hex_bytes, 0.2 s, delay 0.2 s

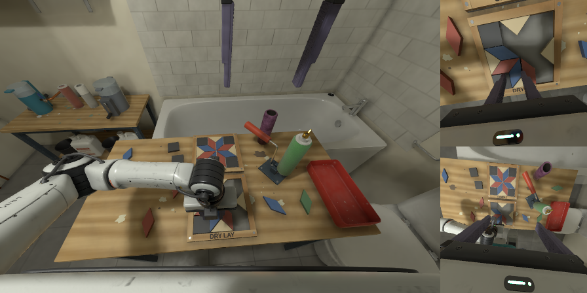R 83 134 285, 0 100 0, 100 0 0, 128. L -24 520 139, 0 100 0, 100 0 5, 42. Base. Head 0 50. Camera 564, 0 77 64, 100 0 0

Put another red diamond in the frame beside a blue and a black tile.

8008008008008008000007E65CF7C27F98088B2A33800800800800800
